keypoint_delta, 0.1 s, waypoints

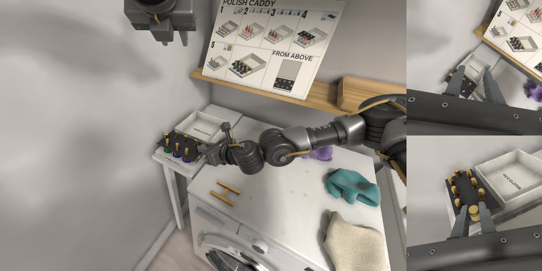R 0 454 452, -60 46 65, 74 0 68, 19. L -64 89 428, 4 63 78, 100 1 -5, 35. Base. Head -3 41. Camera 558, 0 66 75, 100 0 0

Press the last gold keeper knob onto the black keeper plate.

R495501505506499506492500493 L499500500 B500500500 E505497
